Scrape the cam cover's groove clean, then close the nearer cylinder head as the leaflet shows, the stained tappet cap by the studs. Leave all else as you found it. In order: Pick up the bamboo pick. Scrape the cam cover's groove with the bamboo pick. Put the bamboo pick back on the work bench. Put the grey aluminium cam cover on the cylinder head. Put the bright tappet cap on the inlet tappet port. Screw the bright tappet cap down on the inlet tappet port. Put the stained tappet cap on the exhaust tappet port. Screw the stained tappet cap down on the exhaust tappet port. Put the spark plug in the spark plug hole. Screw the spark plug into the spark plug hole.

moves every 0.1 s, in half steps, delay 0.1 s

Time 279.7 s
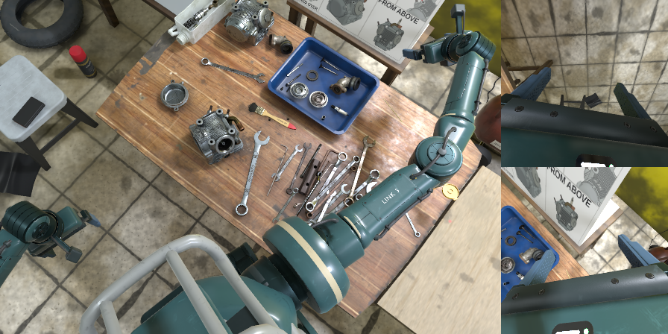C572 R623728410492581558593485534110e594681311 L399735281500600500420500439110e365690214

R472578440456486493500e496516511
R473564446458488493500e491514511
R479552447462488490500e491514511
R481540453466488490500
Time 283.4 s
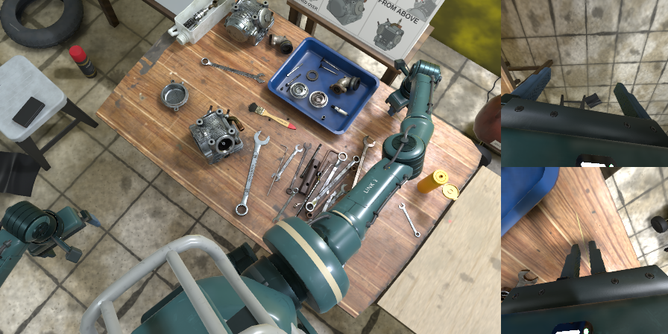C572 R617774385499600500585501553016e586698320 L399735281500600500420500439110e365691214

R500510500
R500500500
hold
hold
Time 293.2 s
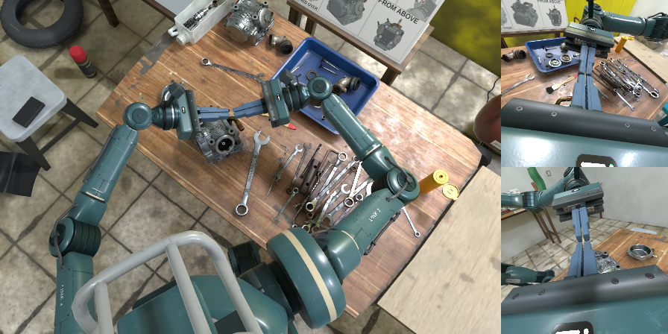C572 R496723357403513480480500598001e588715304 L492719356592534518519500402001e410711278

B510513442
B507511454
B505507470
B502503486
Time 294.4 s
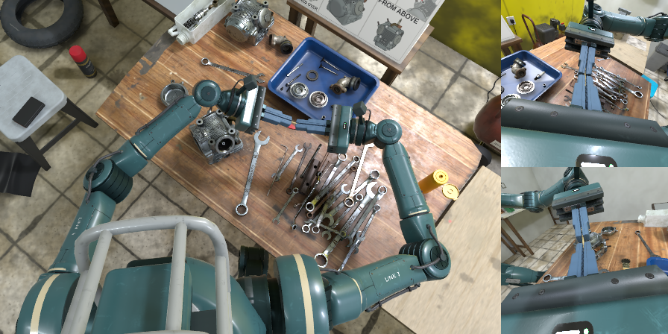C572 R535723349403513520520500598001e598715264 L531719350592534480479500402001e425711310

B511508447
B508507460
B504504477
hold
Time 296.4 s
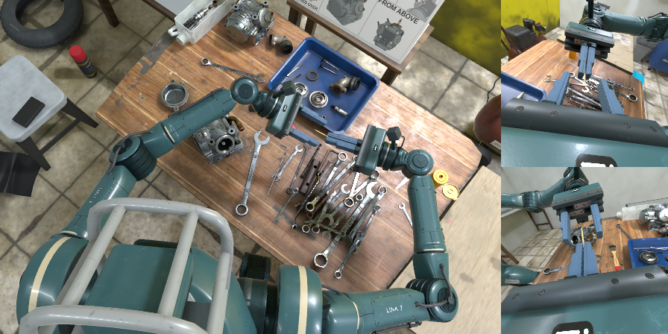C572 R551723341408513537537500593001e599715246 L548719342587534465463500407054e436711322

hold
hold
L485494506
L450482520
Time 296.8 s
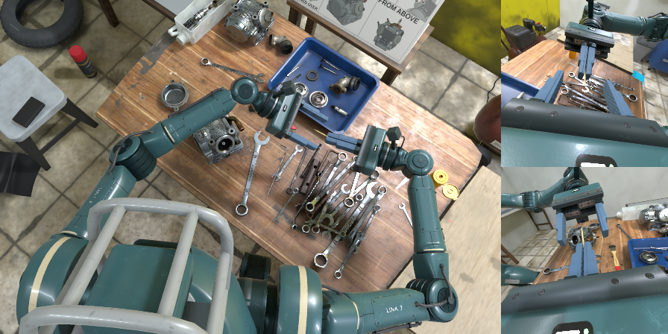C572 R551723341408513537537500593001e599715246 L547719342587534465462500407070e436711322

L419476535501500503500
L405486543501500510500
L406504546503500520500
L406522548507498529500
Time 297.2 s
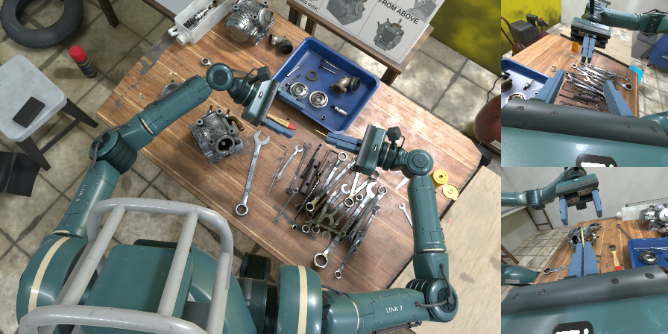C572 R551723341408513537537500593001e599715246 L530716350585539465463499407070e425710326

L407534551507496536500e455460514
L407540551508496539500e464458512
L407542551508496539500e472462509
L407542551511496538500
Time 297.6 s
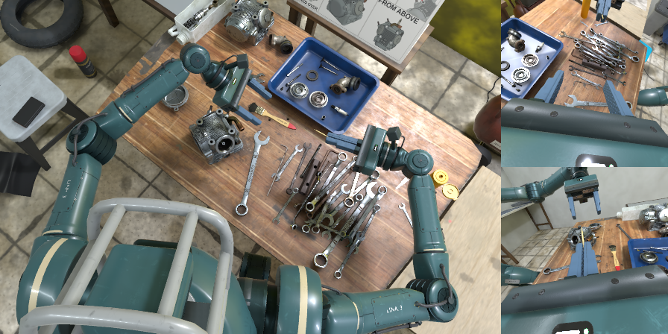C572 R551723341408513537537500593001e599715246 L510723361573562471466495406070e415703328

L406540553511496538500
L406538553511496538500
L406538553509496537500
L407538551509494537500
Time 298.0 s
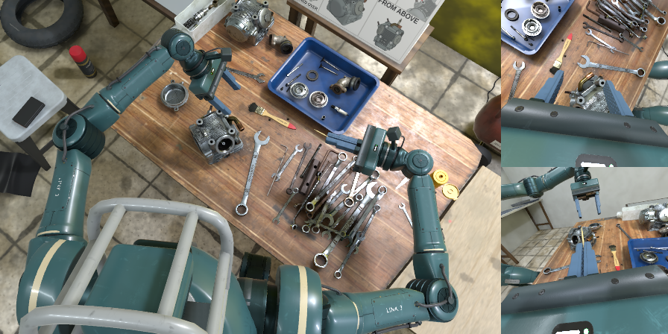C572 R551723341408513537537500593001e599715246 L490731372554581479471494404070e410696329

L405538550511494538500
L404538552512494539500e499478502
L403536554513494537500e503478504
L403534554513494537500
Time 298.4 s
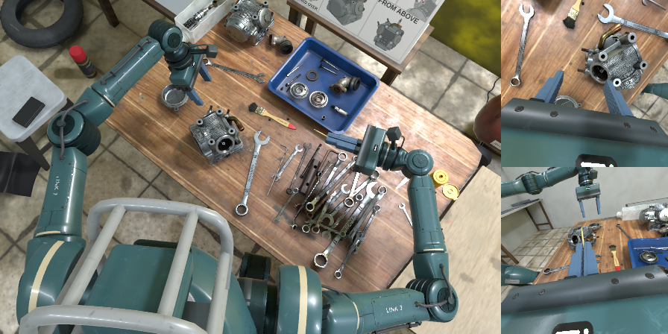C572 R551723341408513537537500593001e599715246 L470740384530595488477495403070e409692330

L404534552513494537500
L404534552513494537500
L421528543513494530500
L457514524507496516500
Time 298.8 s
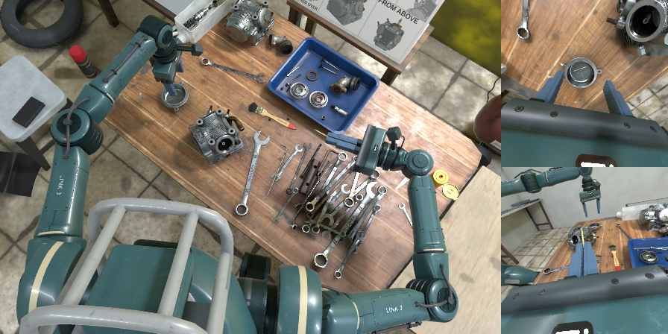C572 R551723341408513537537500593001e599715246 L450747395504600498483499401070e411691330

hold
hold
hold
hold
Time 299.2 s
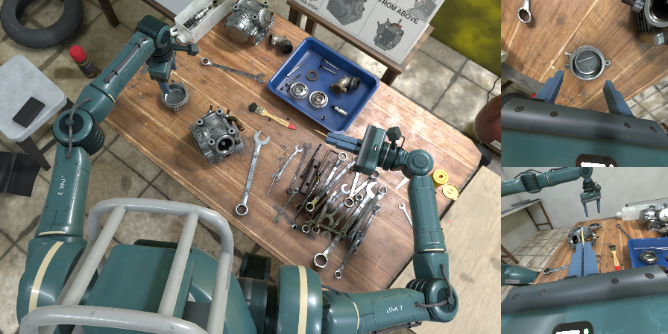C572 R551723341408513537537500593001e599715246 L446748397500600500484500401070e412691330

L500540496500500500466
L500578491
L500588491499500502500
L501570494
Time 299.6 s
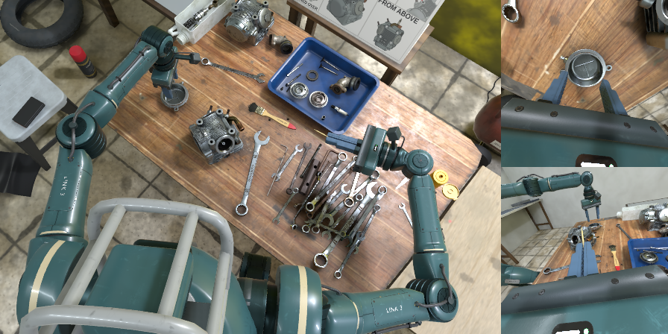C572 R551723341408513537537500593001e599715246 L446759396500600500484500401052e412695329

L502558497
L498548499
L500528500
hold
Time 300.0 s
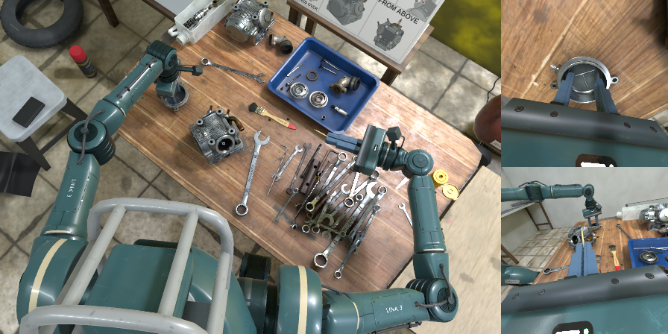C572 R551723341408513537537500593001e599715246 L446770395500600500484500401036e415702328

hold
hold
L498500499500502500514
hold
L500500500500500500500
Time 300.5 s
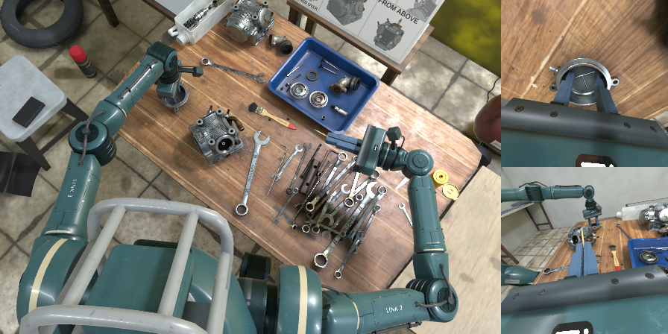C572 R551723341408513537537500593001e599715246 L447771395500600500484500401038e415703328

hold
hold
L500500500
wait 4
R470504517499494493500 L502454501e487466507
R437510534498488487500 L503408499e472446509
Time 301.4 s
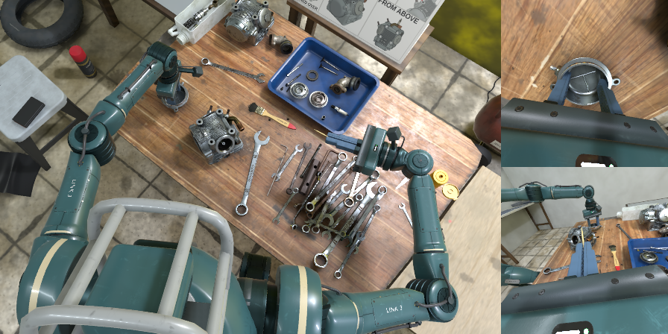C572 R551723341408513537537500593001e599715246 L446771395500600500484500401046e415703328

R425510540497486485500 L506386494500508500500e465440505
R426512539495486484500 L513392485500516500500
R427512539496486482500 L523394476500526500500
R427512539498486483500 L533402466498536499500
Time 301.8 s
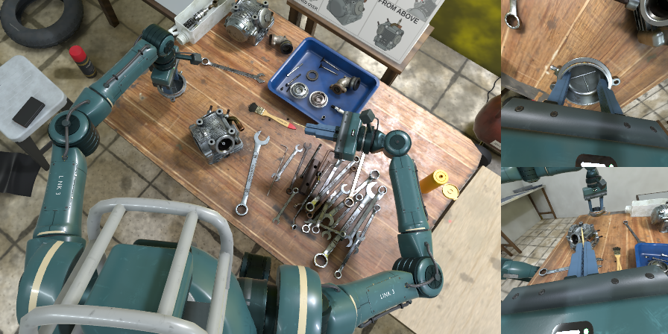C572 R536725349407524527527499596001e594719260 L448750394499600500478500403047e408691330

R427512539497486485500 L548432447498556499500
R427512539497486485500 L562464431498576499500e487482499
R427512539497486485500 L570488420498586499500e494488499
R427512539497486485500e450490577 L575500420498582499500
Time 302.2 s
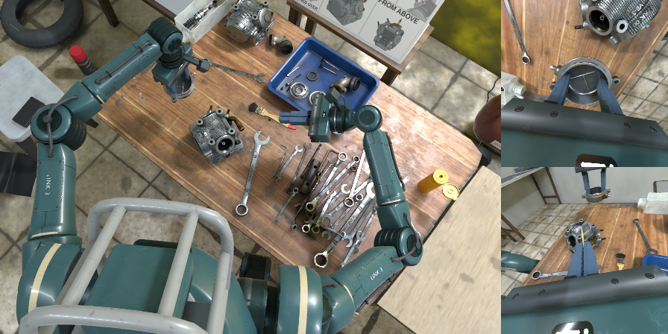C572 R521728357408535516516498599001e586720276 L458735383500600500441500419047e404684329

R427514539495486484500 L584508440497562501500
R434506536497486485500 L591502464500538500500
R459508520 L561506481500516500500
R486502508499498497500 L522502494
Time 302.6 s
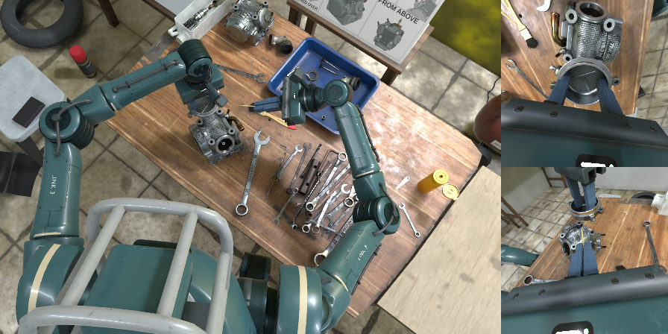C572 R505730366411546504504500600001e574717292 L475735369499600500411500455047e411683330

hold
hold
hold
hold
R494504499
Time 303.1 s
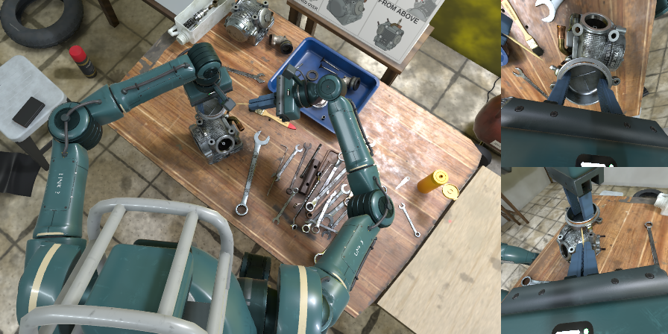C572 R503731367412547503504500600001e572717294 L478736369500600500410500456047e413684330

R485510498
R480514498
R480512498
R482510499
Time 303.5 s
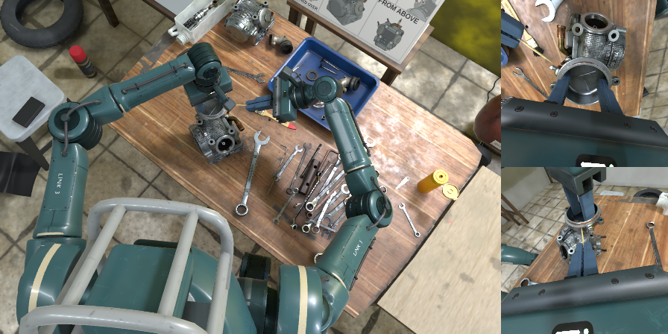C572 R501733367412547503503500600001e571718294 L478736369500600500410500456047e413684330

R482510499
R488508500
hold
hold
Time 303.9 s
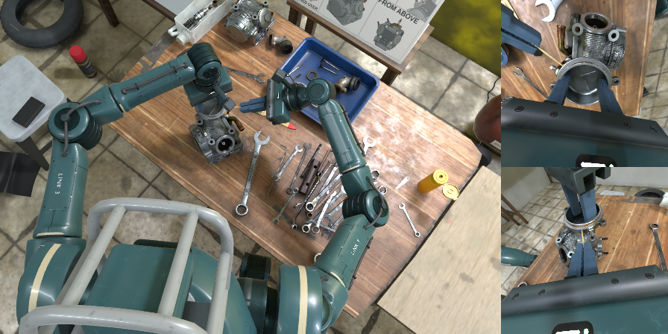C572 R497735366412547503503500600001e570719295 L478736369500600500410500456047e413684330

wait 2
R498500499
R496500500
R496500500
R496500500
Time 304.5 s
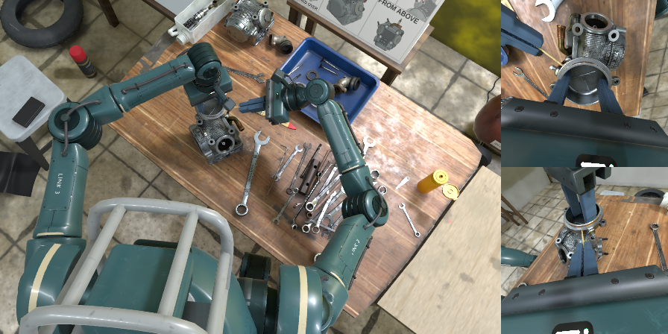C572 R497735366412547503504500600001e569719295 L478736369500600500410500456047e413684330

hold
R496500500
R496500500
hold
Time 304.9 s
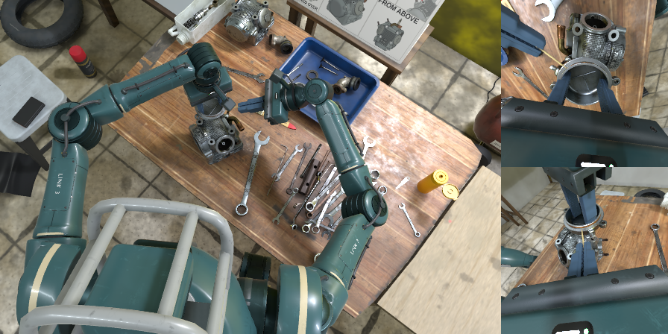C572 R496735366412547503504500600001e569719295 L478736369500600500410500456047e413684330

hold
L503502499
R496500500 L503506499
hold
L503500499
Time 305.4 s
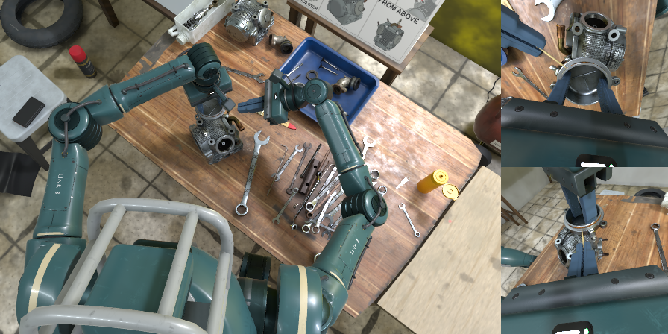C572 R496735366412547503504500600001e569719295 L478736369499600500410500456047e413684330

L503498499
hold
hold
L504498497498544499500
L502498497498588499500
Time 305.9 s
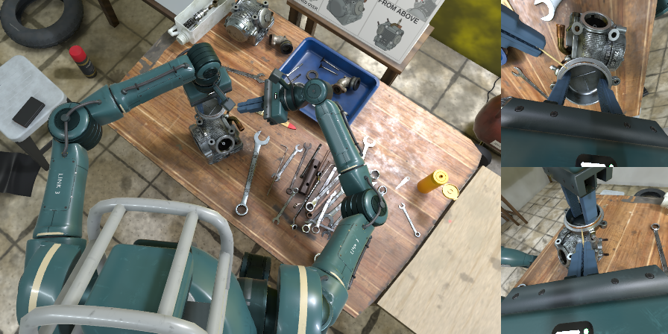C572 R496735366412547503504500600001e569719295 L477736369499600500409500459047e413684330

L503500495498606499500
L501500494500608500500
L501500494499608502500e498496499
L503498495497606501500
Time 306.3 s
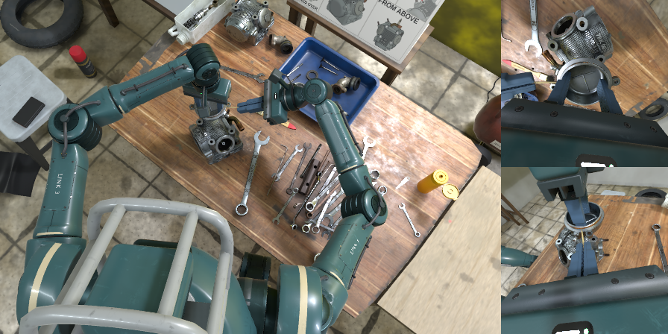C572 R496735366412547503503500600001e569719295 L477736368500600500406500533047e413685330

L503498495498608499500
L503500495498600499500
L502500497500564500500
R497498501
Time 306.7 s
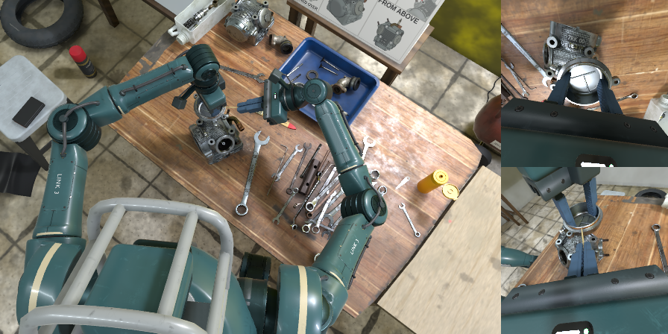C572 R496735366412547502503500600001e569719295 L477736368500600500451500587046e412685330

hold
hold
L504498497500454500500e504492500
L504498500500408500500
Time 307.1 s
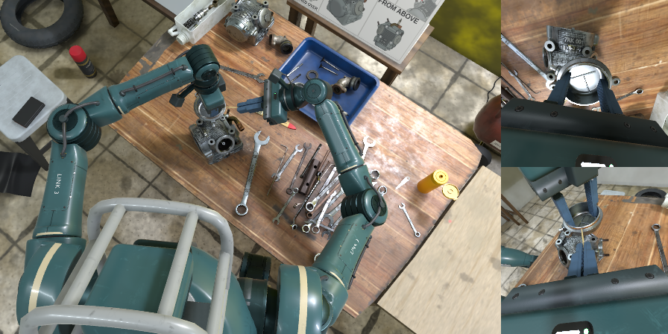C572 R496735366412547503503500600001e569719295 L477736368500600500452500588047e412685330

L503498502501388498500
L505500503501386498500e503498499
L505500503500384500500
L504498505502384501500
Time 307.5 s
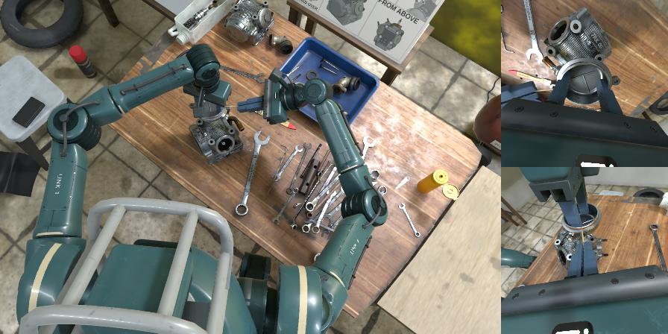C572 R496735367412547504505500600001e569719295 L477736368499600500403500526046e412685330

L504500505503386499500e504498500
L504498505503386499500
L504498505503386499500
R497500498 L505498503503386499500e503498499
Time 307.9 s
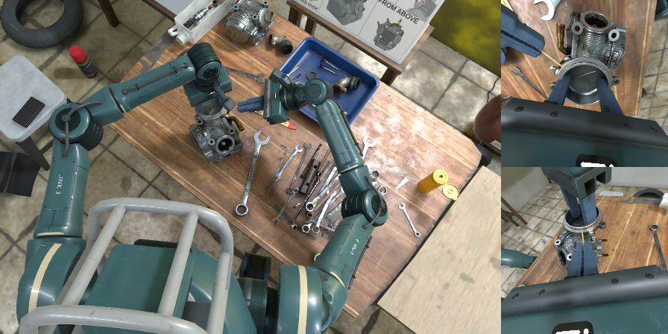C572 R496734367412547504504500600001e569719295 L477736369499600500416499445046e414685330

R497502498 L505498503501386498500
L504498505501386498500
L504500505503384499500e504498500
Re499504502 L504498505503392499500
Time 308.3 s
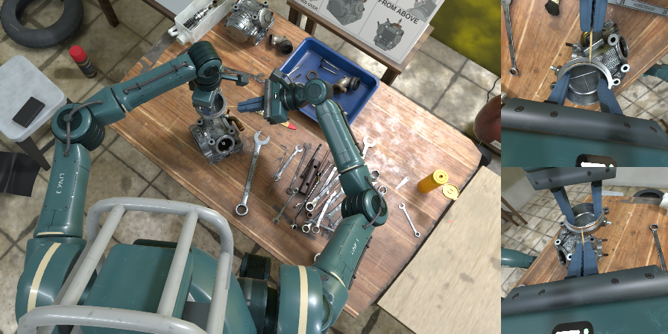C572 R496735367412547504504500600001e569719295 L478736370499600499484499401046e414685330

L503498502501432498500e504492500
R498500499500498500500 L504500500501474498500
R498496499
hold
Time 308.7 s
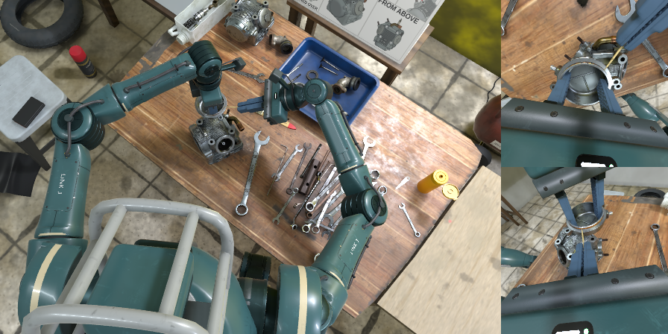C572 R496735367412547503504500600001e569720295 L478736370499600500525500403047e415684330

hold
L503498499500548500500
L502498497498594499500
L502500492497612501500
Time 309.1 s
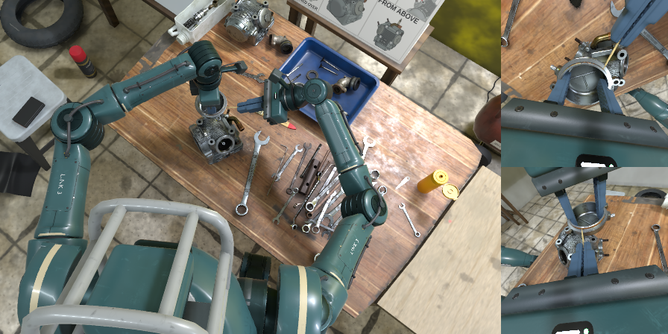C572 R496735366412547502503500600001e569720295 L478736370499600501503501400047e415684330

L502500492497614501500
L501500494498616499500e497496501
R498500503 L502500492498616499500
L499498493498616499500
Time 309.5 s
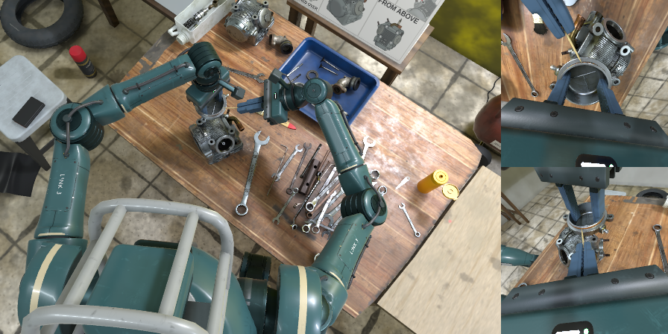C572 R496735366412547502502500600001e569720295 L478736370499600501429500430047e414684330

L502498492497616501500
L501500494497616501500e502496501
L502500492497616501500
L501498494498616499500
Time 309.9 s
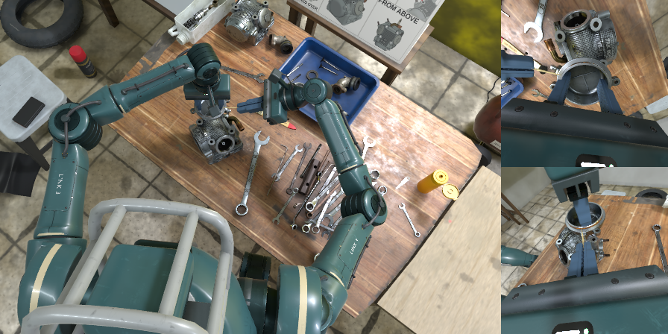C572 R496734366412547502502500600001e569720295 L477736369499600500400499506046e413684330

L503500495498616499500
L503500495497616501500
L504500493497616501500e498500499
Re501494498 L503498495497616501500e498494499
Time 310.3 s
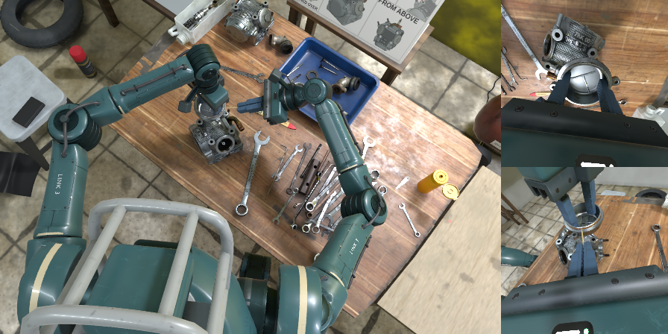C572 R496735366412547502503500600001e569719295 L477736368499600500438499579046e412685330

L503498495498616499500
L503500495498616499500
L503498495498616499500
L503500495497614501500e503496499
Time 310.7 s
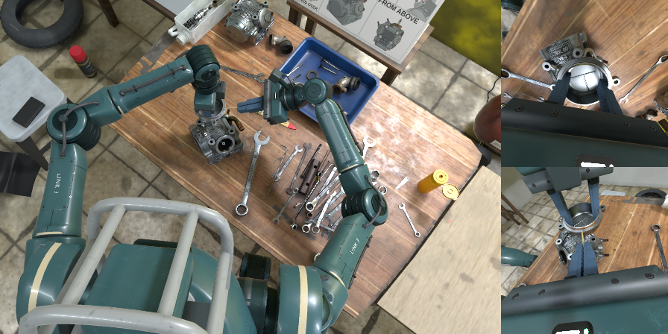C572 R496735366412547502503500600001e569719295 L477736368500600500517500598046e412685330

L503500495497614501500
L505498496498616499500
L505498496498616499500
L504500493498616499500e502496501
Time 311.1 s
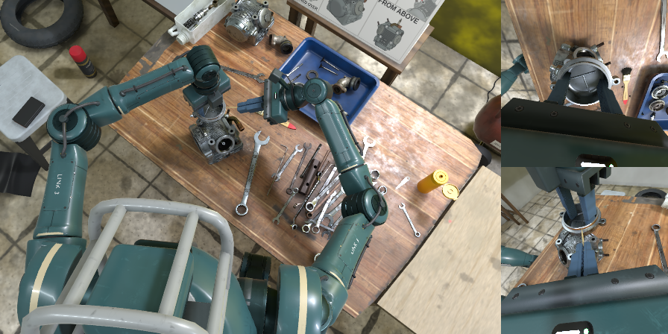C572 R496735366412547502503500600001e569719295 L477736367499600500585501553047e412685330

L506500494498616499500
L506498494498616499500
L507498492498616499500
R497500501 L507498492498616499500e502498501
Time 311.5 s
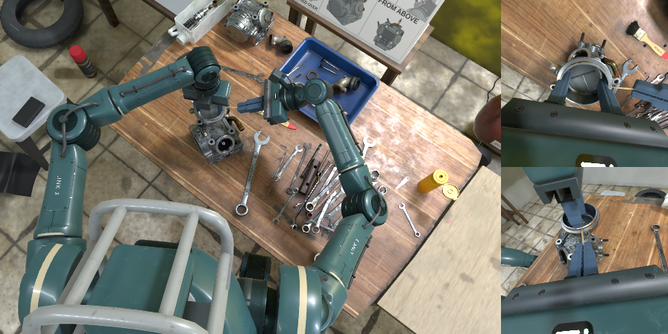C572 R496735366412547502503500600001e569720295 L477736366499600500596501473046e412685330

L506498494498608499500e500494500
R497502501 L505498496498570499500
hold
R499502502
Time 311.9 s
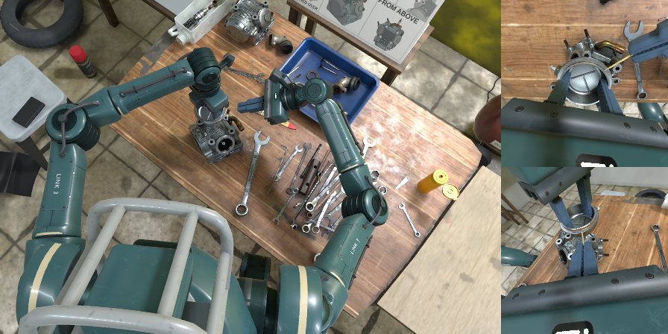C572 R496735366412547503503500600001e569719295 L477736366499600500563501422047e412685330

hold
L504498497501494498500
L503500499501456498500
L502500501501412498500
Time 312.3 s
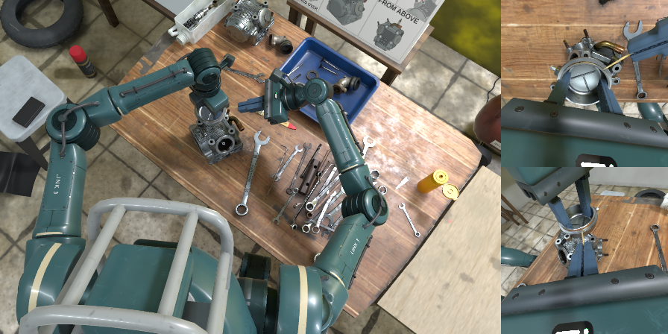C572 R496734367412547503503500600001e569719295 L478736366499600500567500426047e412685330

L500498504500390500500e504500500
L499498506500388500500
L502498505503388499500e502496501
Re498504499 L500498504503386499500
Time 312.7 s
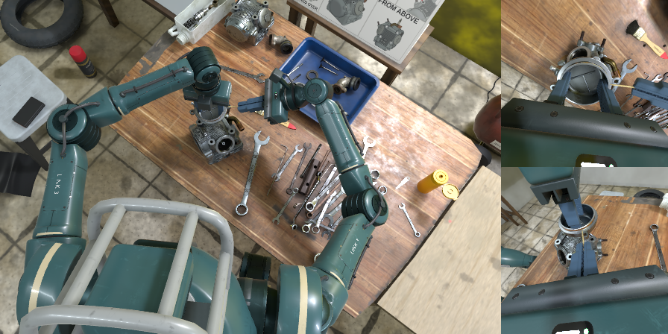C572 R496735367412547503504500600001e569719295 L477736366500600499600500495047e412686330

L501498503502386501500e501496498
R497504498 L500500504500386500500
L503496504503386499500
Re499500502 L501500503503386499500e502496501
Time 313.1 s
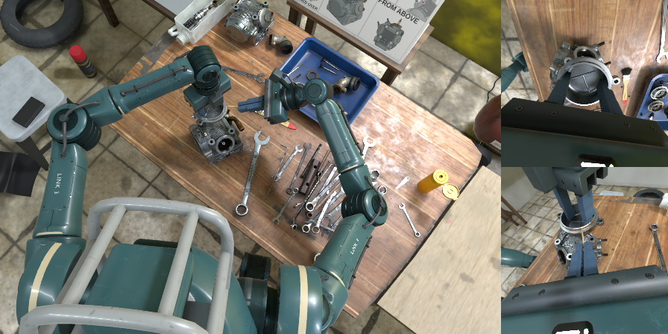C572 R496735367412547504504500600001e569719295 L477736367499600500570501571047e412685330

L503500504501386498500
L503498504501386498500
L503498502500388500500e503500499
R497500498e497502501 L503500502502388501500
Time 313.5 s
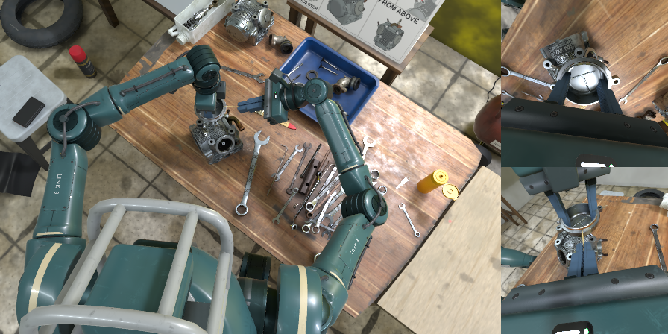C572 R496735367412547504504500600001e569719295 L477736367500600500494500600047e412685330

Re497508501 L503500504503388499500e503494499
L503500504503386499500
L503494504501386498500
L503498502501386498500
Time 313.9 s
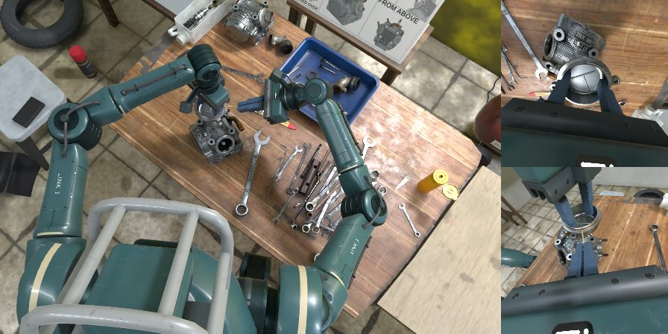C572 R496734367412547503504500600001e569719295 L477736368499600500422499562047e413685330

L503500502501388498500e506494501
Re500498500 L505500503503388499500
L504498505503386499500
L504496505501386498500
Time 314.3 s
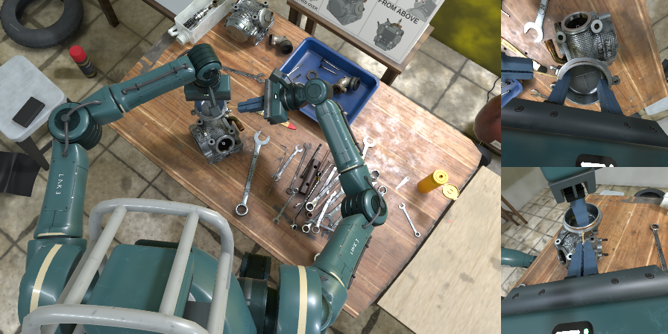C572 R496734367412547504504500600001e569720295 L478736369499600500401499484047e413684330

R497504496 L503502504501388498500
L504498505503386499500
L503498502503386499500
L503500504501388498500
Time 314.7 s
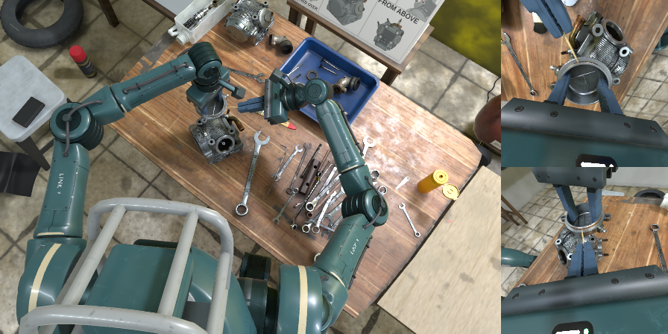C572 R496734366412547503504500600001e569719295 L478736369499600500446500416046e414684330

L503500504501388498500e506494501
L503500504501394498500
R497500501 L503498502502432501500
L502500501500474500500
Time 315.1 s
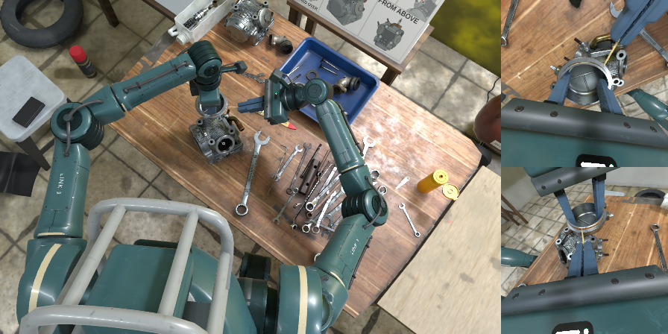C572 R496734366412547503503500600001e569719295 L478736370500600500521500402047e414684330

hold
hold
R498500499 L502498497500548500500
L502498497500596500500
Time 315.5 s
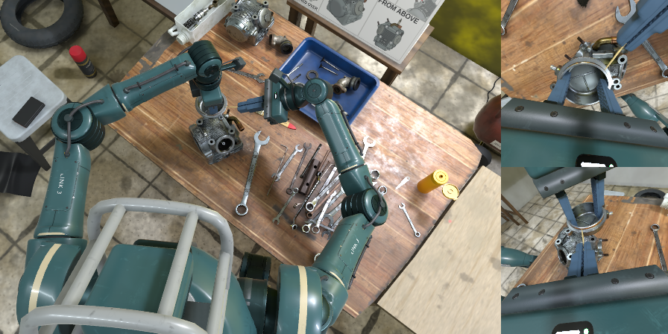C572 R496735366412547503503500600001e569719295 L478736370499600500523500403047e415684330

L501500494498614499500
L501500494497616501500e500498500
L500500491497616501500
R498500503 L502498492497616501500
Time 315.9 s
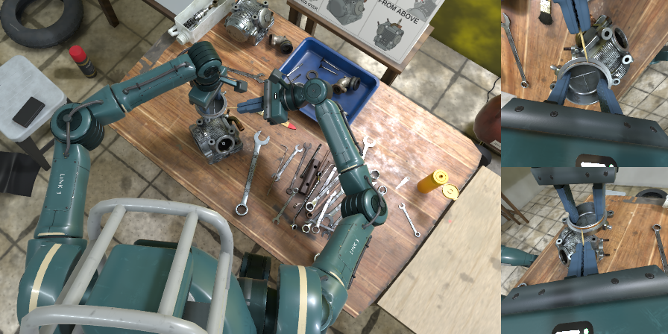C572 R496735366412547502502500600001e569719295 L478736370499600500445500417046e414685330

L502500492498616499500e499496502
L502500492498618499500
L502500492498618499500
L502502492497616501500
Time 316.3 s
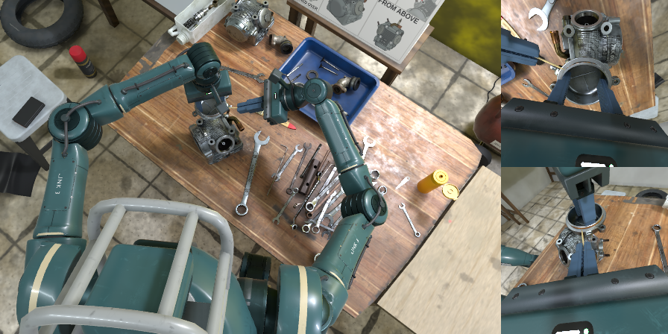C572 R496735366412547502502500600001e569719295 L477736369500600500401500485047e413684330

L504500493497616501500
L504498493497616501500e498498499
Re499502497 L502498492498618499500e498494499
R498500503 L502500492498618499500e496498500
